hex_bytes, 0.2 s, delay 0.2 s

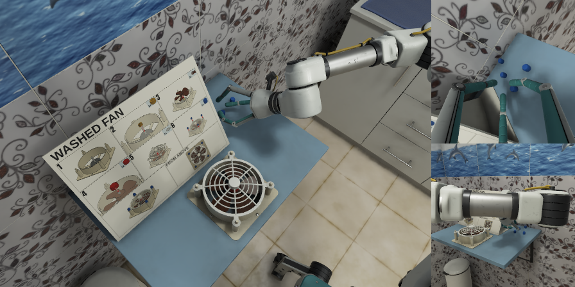R 37 780 612, -66 62 43, 51 79 -35, 31, tips 0 -22 200, 19 11 199, -19 11 199. Base. Camera 829, 2 85 52, 100 -2 0

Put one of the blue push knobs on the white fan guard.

8077F97FF800800800D34800800800800800800800800800800800800
